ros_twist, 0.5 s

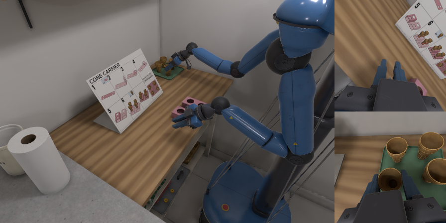R 746 -249 929, 70 14 -70, 20 -98 0, 51. L 410 261 960, 76 23 -60, 52 -78 35, 20. Base. Camera 102 868 1591, 39 -67 -64, -86 -50 0

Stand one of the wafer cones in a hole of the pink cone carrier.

right_twist: {linear: {x: -0.003, y: 0.005, z: 0.033}, angular: {x: 0.00, y: 0.00, z: 0.00}}
right_gripper: {position: 0.048}
left_twist: {linear: {x: 0.000, y: 0.000, z: 0.000}, angular: {x: 0.00, y: 0.00, z: 0.00}}
left_gripper: {position: 0.020}
cmd_vel: {linear: {x: 0.000, y: 0.000}, angular: {z: 0.000}}
